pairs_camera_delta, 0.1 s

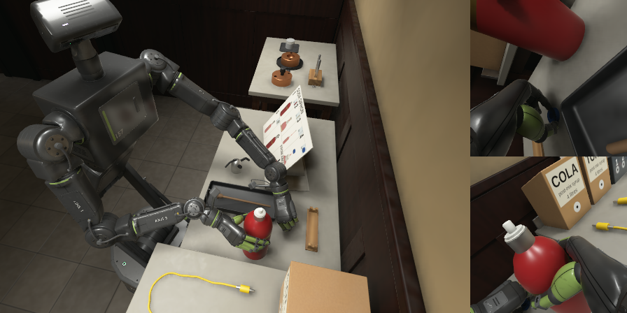R 78 240 910, 86 7 51, 34 68 -65, 90, tips 15 -6 124, 21 102 125, 4 95 126, -13 97 122, -28 99 105. L 204 264 1065, 41 66 63, 10 -72 68, 13, tips 14 -26 124, 15 -64 125, 7 -44 71, -10 -41 63, -21 -40 57. Base. Camera 966, 1 -69 -72

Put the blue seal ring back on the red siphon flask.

R: position x=+0 y=+0 z=+0 rotation rx=+0.1 ry=-0.2 rz=+0.2 grip=-15 thumb thumb_x=+2 thumb_y=+39 thumb_z=+1 index index_x=+0 index_y=-14 index_z=+3 middle middle_x=+0 middle_y=-20 middle_z=-2 ring ring_x=+1 ring_y=-6 ring_z=+0 little little_x=+0 little_y=+0 little_z=+0 | L: position x=+0 y=-11 z=-11 rotation rx=-0.1 ry=+0.0 rz=+0.0 grip=-13 thumb thumb_x=+2 thumb_y=-12 thumb_z=-3 index index_x=+1 index_y=+11 index_z=-3 middle middle_x=+0 middle_y=+0 middle_z=-2 ring ring_x=+0 ring_y=+0 ring_z=-3 little little_x=+1 little_y=+0 little_z=-2 | base forward=+0 left=+0 turn_left=+0.0
